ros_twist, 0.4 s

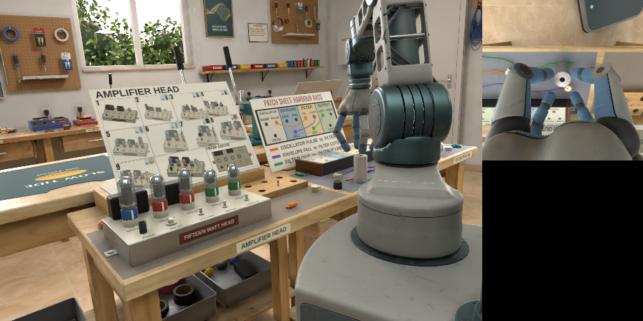R 270 -468 109, -1 0 -100, 89 45 0, 50, tips 0 -34 157, 34 0 157, 0 35 157, -34 0 157. Base. Camera -31 525 306, 57 -79 -22, -82 -58 -7

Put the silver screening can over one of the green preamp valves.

twist: {linear: {x: -0.003, y: -0.002, z: -0.018}, angular: {x: 0.00, y: 0.00, z: 0.00}}
gripper: {position: 0.050}
thumb: {thumb_x: 0.000, thumb_y: 0.000, thumb_z: 0.000}
index: {index_x: 0.000, index_y: 0.000, index_z: 0.000}
middle: {middle_x: 0.000, middle_y: 0.000, middle_z: 0.000}
ring: {ring_x: 0.000, ring_y: 0.000, ring_z: 0.000}
cmd_vel: {linear: {x: 0.000, y: 0.000}, angular: {z: 0.000}}
